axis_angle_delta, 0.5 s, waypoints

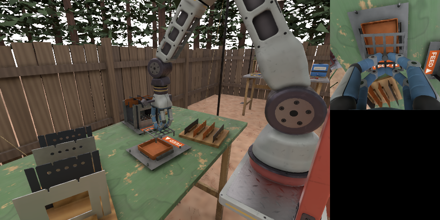R 722 58 114, 0 -1 -100, 97 -24 0, 9, tips 18 -12 146, 18 13 146, -18 6 144, -18 -6 143. Camera 274 558 414, 62 -72 -32, -76 -65 -2

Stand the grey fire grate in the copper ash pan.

position: -0.2 3.0 -2.6; rotation: 0.09 0.01 1.00 5.3; gripper: 0.0; thumb: 0.0 1.0 -0.4; index: 0.0 -1.5 -0.6; middle: 0.0 -0.7 -0.3; ring: 0.0 0.7 -0.3
